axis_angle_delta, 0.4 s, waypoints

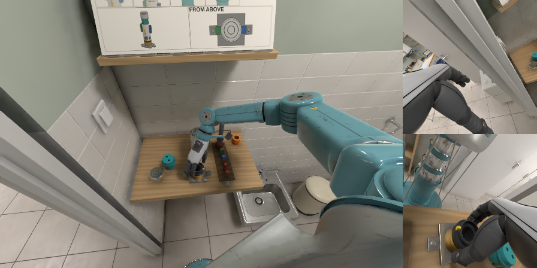R 437 -189 54, 0 0 -100, -43 90 1, 68, tips 15 5 125, 21 88 125, 5 88 125. L 284 292 509, 0 0 -100, -100 0 0, 96, tips 15 12 123, 21 -106 124, 4 -106 125. Base. Head -28 45. Camera 127 -39 604, 62 -33 -71, -47 -88 0

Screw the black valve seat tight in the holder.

right position: 0.0 0.0 0.0; rotation: 0.00 0.00 1.00 47.5; thumb: 0.0 0.0 0.0; index: 0.0 0.0 0.0; middle: 0.0 0.0 0.0
left position: 0.0 0.0 0.0
base: 0.0 0.0 0.0
head: 0.1 -0.1
